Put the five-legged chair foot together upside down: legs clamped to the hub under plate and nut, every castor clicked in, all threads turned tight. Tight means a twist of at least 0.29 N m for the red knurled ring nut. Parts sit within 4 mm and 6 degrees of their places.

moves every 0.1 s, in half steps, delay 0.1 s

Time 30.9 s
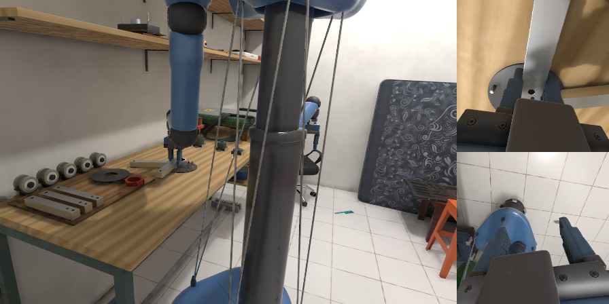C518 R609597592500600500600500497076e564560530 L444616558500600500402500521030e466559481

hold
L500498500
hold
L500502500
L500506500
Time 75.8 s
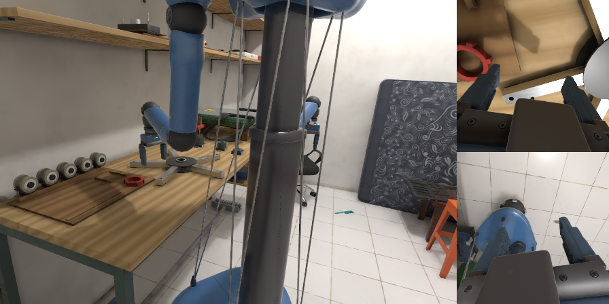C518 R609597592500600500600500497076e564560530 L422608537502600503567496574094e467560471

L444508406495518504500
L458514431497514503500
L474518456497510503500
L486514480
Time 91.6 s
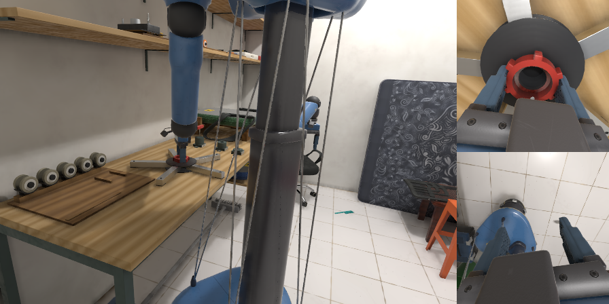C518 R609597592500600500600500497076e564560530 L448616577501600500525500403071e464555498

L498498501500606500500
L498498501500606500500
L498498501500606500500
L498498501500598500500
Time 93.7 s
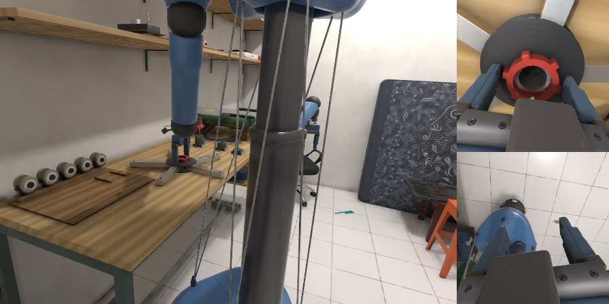C518 R609597592500600500600500497076e564560530 L448616577501600500471501404094e464555498

L500498500500394500500
L500500500498394501500
L500500500500396500500
L500500500500396500500
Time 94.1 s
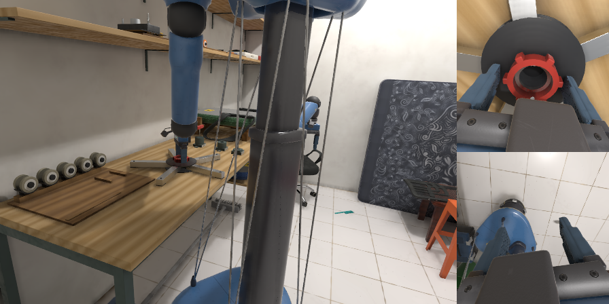C518 R609597592500600500600500497076e564560530 L448616577500600500549500413094e464555498

L499500498500394500500
L500500500500394500500
L500500500500394500500
L500498500500394500500
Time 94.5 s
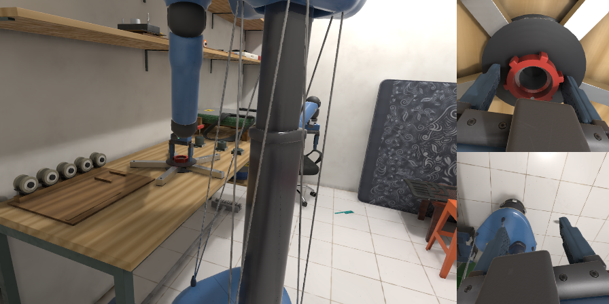C518 R609597592500600500600500497076e564560530 L448616577500600500597500475094e464555498

L500498500500394500500
L500500500500396500500
L500500497500396500500
L500498500501394502500
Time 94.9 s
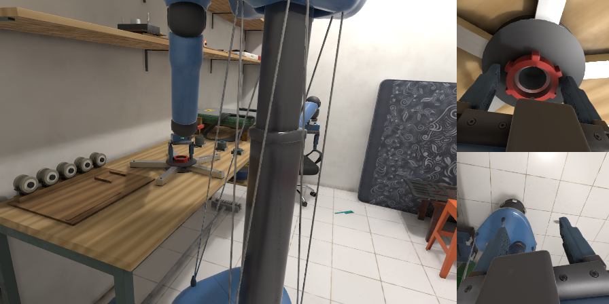C518 R609597592500600500600500497076e564560530 L448616577500600500585500553094e464555499

L500500500501394502500
L500500500500396500500
L499500498500394500500
L500498500502394499500
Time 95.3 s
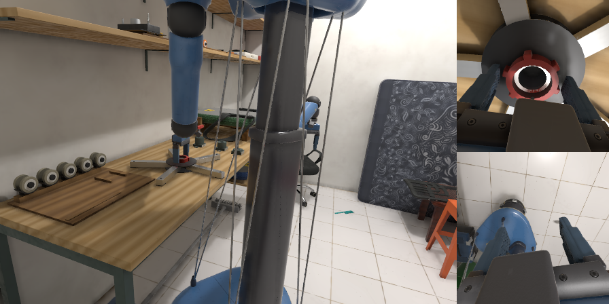C518 R609597592500600500600500497076e564560530 L448616577499600500521501598094e464555499

L500500500502394499500
L500500500500394500500
L500498500500394500500
L500498500501404502500
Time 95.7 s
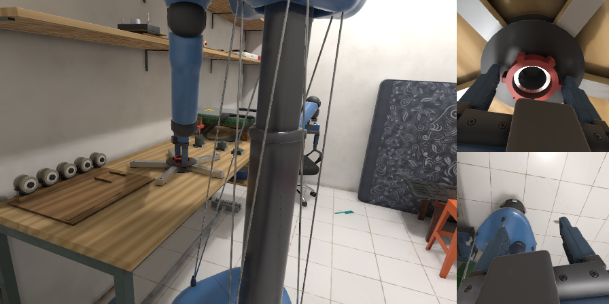C518 R609597592500600500600500497076e564560530 L448616577500600499436501577094e464554499

L500500500500440500500
L502500499500480500500
hold
L500500500500500500500
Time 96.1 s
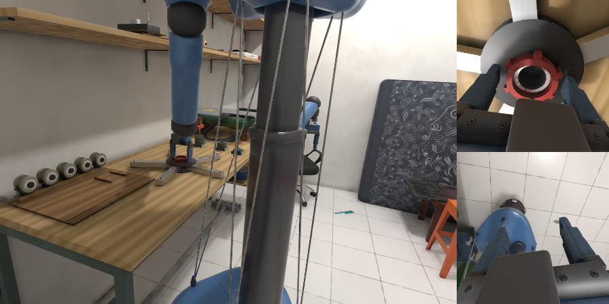C518 R609597592500600500600500497076e564560530 L448616577500600499412500548094e464555499

hold
L500500500500500500460
L500498500500500500460
L500498500500500500460
hold
L500500500500500500460
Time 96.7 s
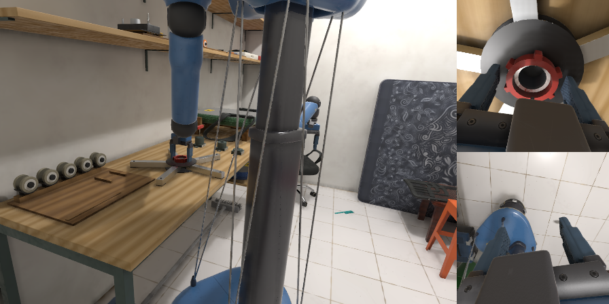C518 R609597592500600500600500497076e564560530 L448615577500600499412500548081e464554499

L500500500500500500460
L500500500500500500490
L500500500500500500490
L500500500500508500490
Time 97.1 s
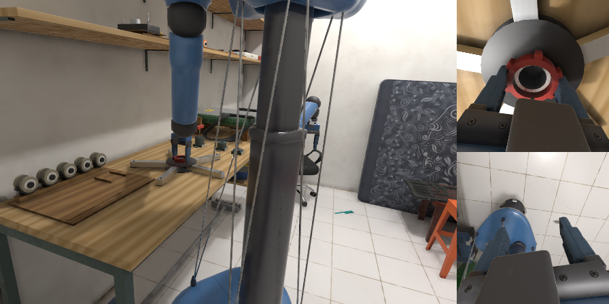C518 R609597592500600500600500497076e564560530 L448615577500600499412501548070e464554499

L500500500500546500500
L500500500500584500500
L500500500500602500500
L500500500500606500500
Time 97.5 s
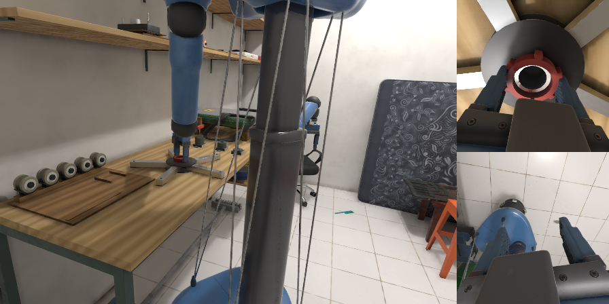C518 R609597592500600500600500497076e564560530 L448616577500600499441500580070e464554499

L500500500500606500500
L500500500500606500500
L500500500500606500500
L500500500500604500500
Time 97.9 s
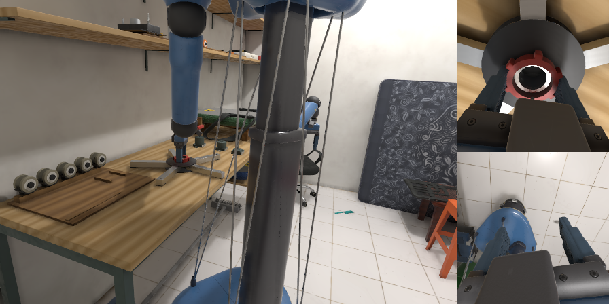C518 R609597592500600500600500497076e564560530 L448616577500600500517500599070e464555498

L500500500500604500500
L500500500500606500500
L500500500500606500500
L500500500498606501500
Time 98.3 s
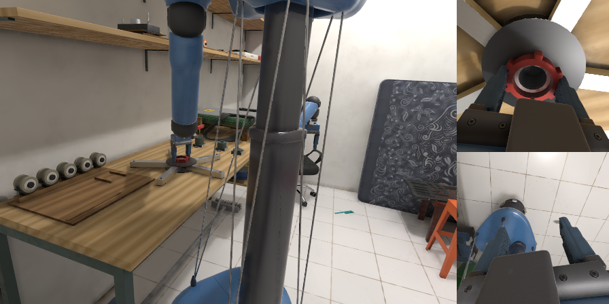C518 R609597592500600500600500497076e564560530 L448616577500600501583500556070e464555498

L500500500498604501500
L500500500498604501500
L500500500498606501500
L500500500498606501500
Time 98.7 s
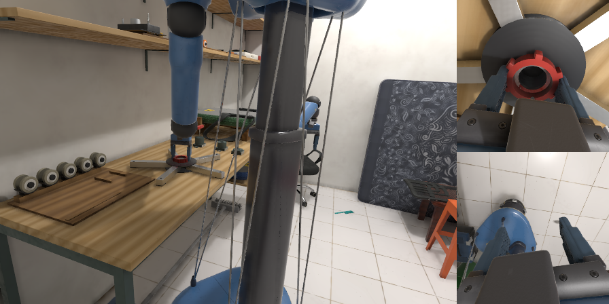C518 R609597592500600500600500497076e564560530 L448616577500600501598500480070e464555498

L500500500498606501500
L500500500498606501500
L500500500498606501500
L500500500498606501500
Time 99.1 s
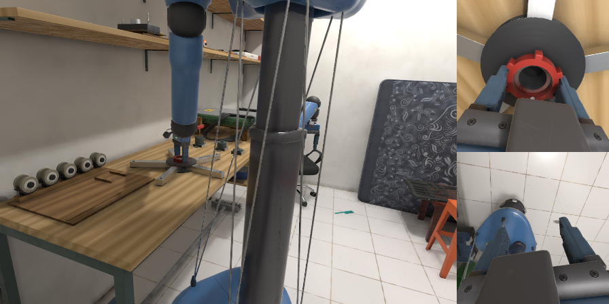C518 R609597592500600500600500497076e564560530 L448616577501600501553500415070e464555498

L500500500498606501500
L500500500500604500500
L500500500500604500500
L500500500500606500500
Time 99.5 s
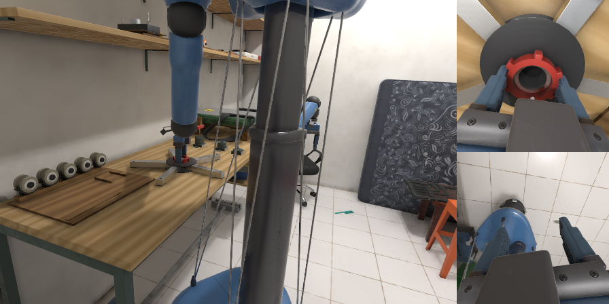C518 R609597592500600500600500497076e564560530 L448616577501600500476500403070e464555498

L500500500500606500500
L500500500500598500500
L500500500500562500500
hold
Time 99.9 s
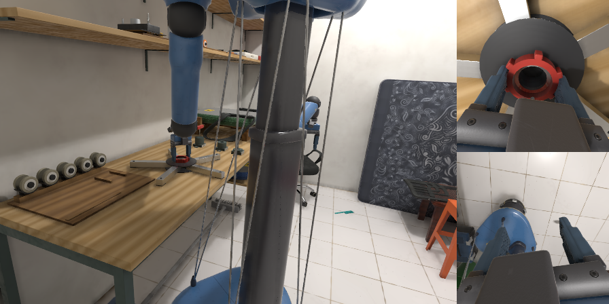C518 R609597592500600500600500497076e564560530 L448616577501600500416501445070e464555499

hold
hold
L500500500500500500524
hold
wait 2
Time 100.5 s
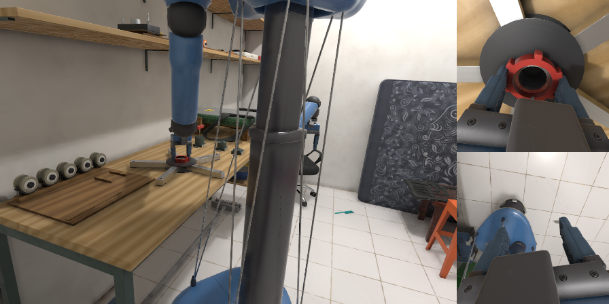C518 R609597592500600500600500497076e564560530 L448616577501600500414501448071e464554499

hold
hold
L500498500501478502500
L500498500501436502500
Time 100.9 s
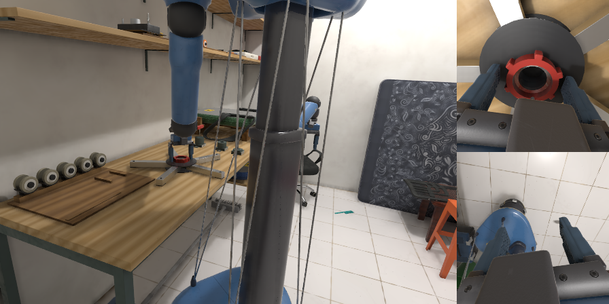C518 R609597592500600500600500497076e564560530 L448616577501600500414501448094e464554499

L500500500500410500500
L500500500500402500500
L500500500500400500500
L500500500500400500500
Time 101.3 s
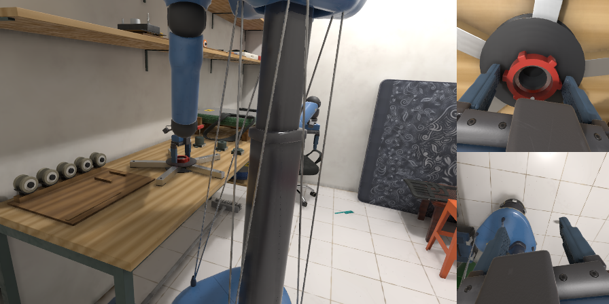C518 R609597592500600500600500497076e564560530 L448616577500600500459500409094e464555498

L499500498500400500500
L500498500500402500500
L500500500500400500500
L500500500500400500500
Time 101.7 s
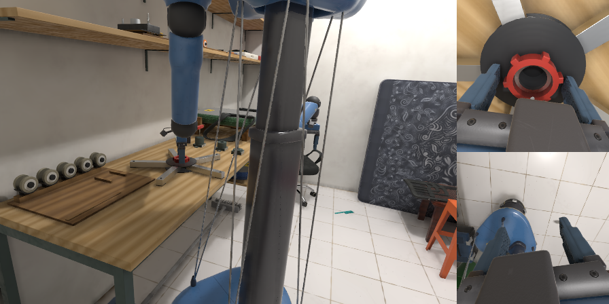C518 R609597592500600500600500497076e564560530 L448616577500600500533500406094e464555498

L500500500500400500500
L500498500500400500500
L500498500500402500500
L500500500501402502500
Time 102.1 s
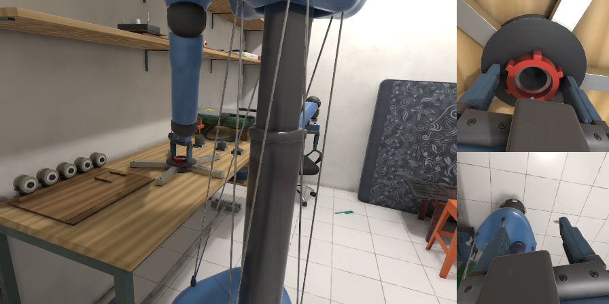C518 R609597592500600500600500497076e564560530 L448616577500600500589500455094e464555498

L500500500501400502500
L500500497502400499500
L499500498502400499500
L500500500500400500500
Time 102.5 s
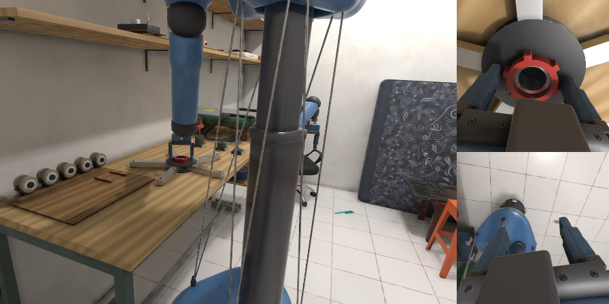C518 R609597592500600500600500497076e564560530 L448616577500600501596500528094e464555498

L500500500500400500500
L500500500500402500500
L500498500500402500500
L500498500500400500500
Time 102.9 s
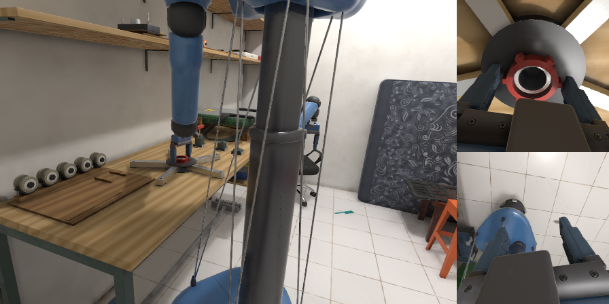C518 R609597592500600500600500497076e564560530 L448616577499600500550500587094e464555498

L500500500500422500500
L500500500500464500500
hold
hold
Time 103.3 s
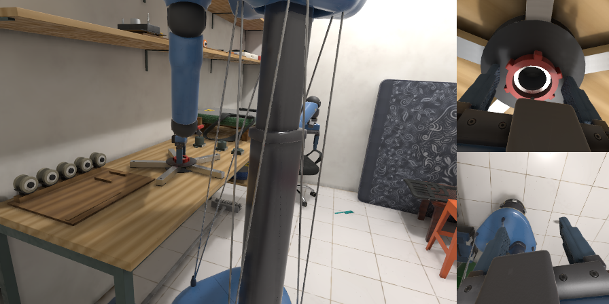C518 R609597592500600500600500497076e564560530 L448616577500600499498501600094e464554499

L500498500500500500460
L500498500500500500460
L500500500500500500460
hold
hold
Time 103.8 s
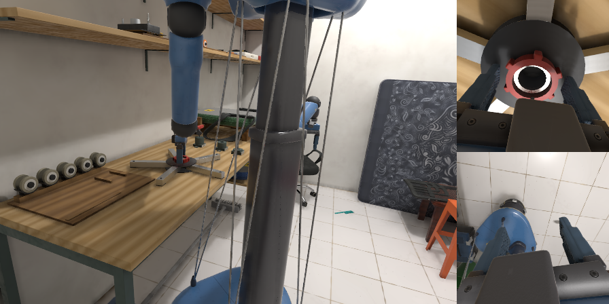C518 R609597592500600500600500497076e564560530 L448616577500600499498501600083e464554499

L500500500500500500460
L500498500503500500460
L500498500503500500490
L500498500503508500490
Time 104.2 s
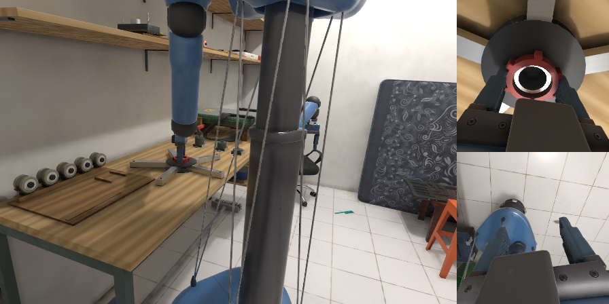C518 R609597592500600500600500497076e564560530 L448616577500600499498501600071e464554499

L500498500502544499490
L500500500502582499500
L500500500502598499500
L500500500502600499500
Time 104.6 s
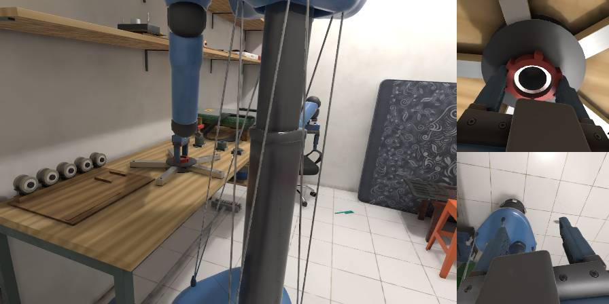C518 R609597592500600500600500497076e564560530 L448616577499600499539501592071e464555499

L500500500500602500500
L500500500500602500500
L500498500500602500500
L500498500499602498500
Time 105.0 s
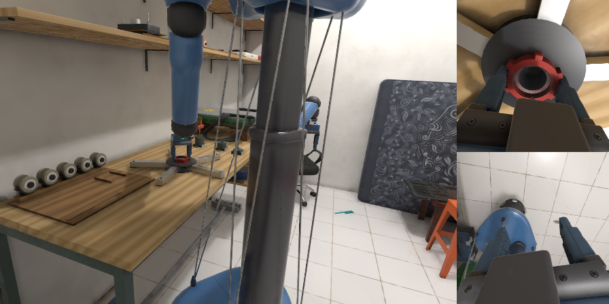C518 R609597592500600500600500497076e564560530 L448616577499600500592501539071e464555498

L500498500499602498500
L500498500499602498500
L500498500499602498500
L500498500499602498500
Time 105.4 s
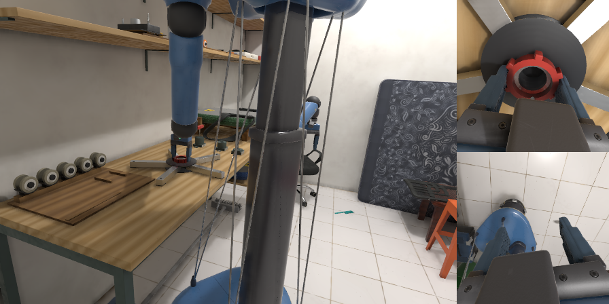C518 R609597592500600500600500497076e564560530 L448616577500600501593501463071e464555498

L500498500497602500500
L500500500497596500500
L500500500497566500500
L500502500497536500500
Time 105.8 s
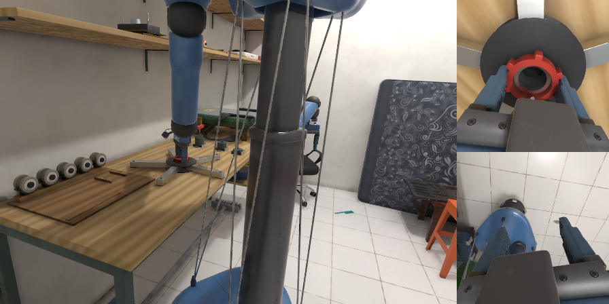C518 R609597592500600500600500497076e564560530 L448616577500600501545501411071e464555498

L500504500497522500500
L500506500498518501500
L500506500498518501500
L500506500497518500500
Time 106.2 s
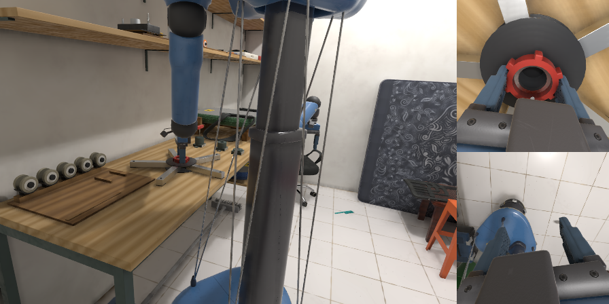C518 R609597592500600500600500497076e564560530 L448616577500600501529501404071e464555498

L500506500497514500500
L498500501500500500500
hold
hold
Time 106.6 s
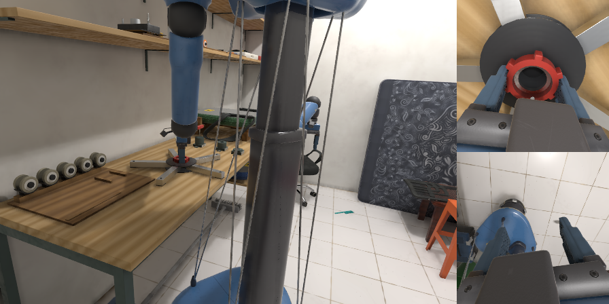C518 R609597592500600500600500497076e564560530 L448616577500600501524501403071e464555498

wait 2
L498500501500500500500
L498502501500506500500
L498504501500514500500
L498506501500522500500
L500500500500496500500
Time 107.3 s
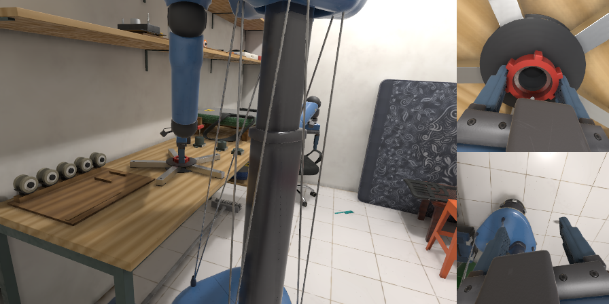C518 R610597592500600500600500497076e564560530 L448616577501600501520501402071e464555498

hold
hold
hold
hold
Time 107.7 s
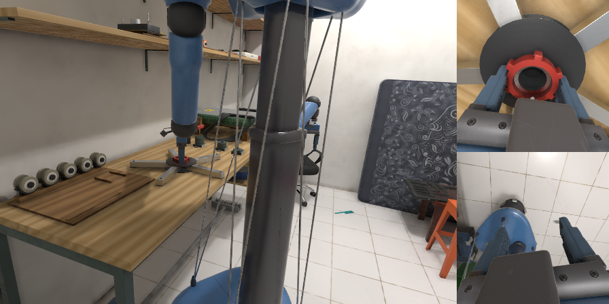C518 R609597592500600500600500497076e564560530 L448616577501600501520500402071e464555498

L498500501500492500523
hold
hold
hold
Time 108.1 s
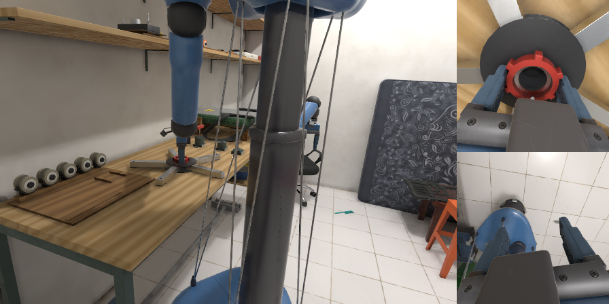C518 R609597592500600500600500497076e564560530 L448616577501600501521501402082e464555498

hold
hold
hold
hold
L500476497500500500483
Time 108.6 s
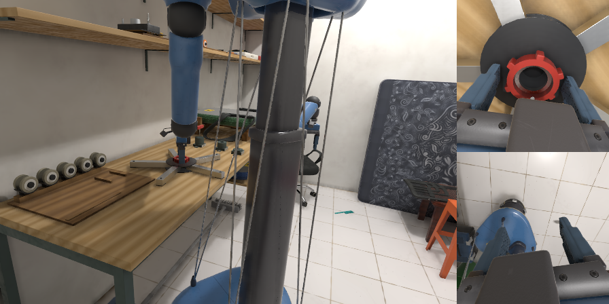C518 R609597592500600500600500497076e564560530 L448616577501600501523500403094e464555498

L496452495500498500500
L479440481500494500500
L458438462500490500500
L433460441498484501500
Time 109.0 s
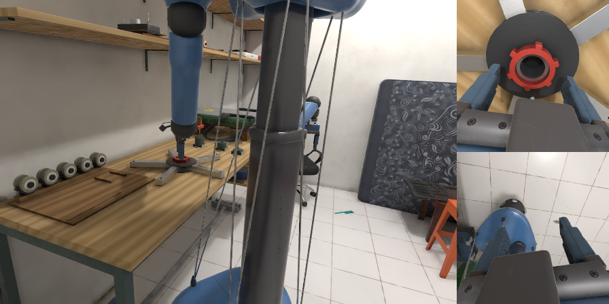C518 R609597592500600500600500497076e564560530 L446608575500600501526501403094e464555497

L413484426498480501500
L406494417498478501500
L406496417498478501500
L407496418498478501500
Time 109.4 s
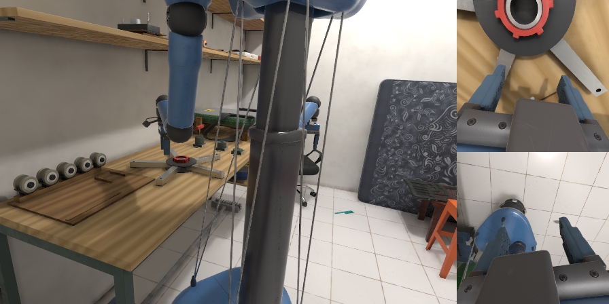C518 R609597592500600500600500497076e564560530 L429602560500600501539501408077e461558488

L407496418498478504500
L407496418498478504500
L407496418498478501500
L404496418498478501500
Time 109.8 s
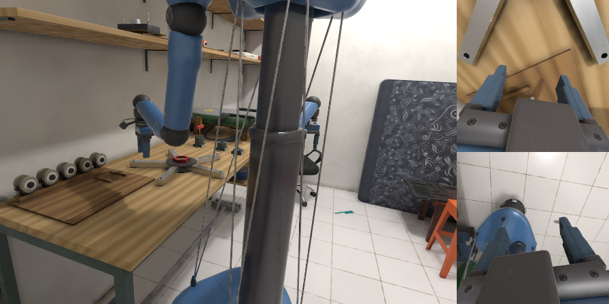C518 R609597592500600500600500497076e564560530 L408601542499600500554501416077e458559481

L404496418497478503500
L406496420497478503500
L406496417497478503500
L404494418497476503500
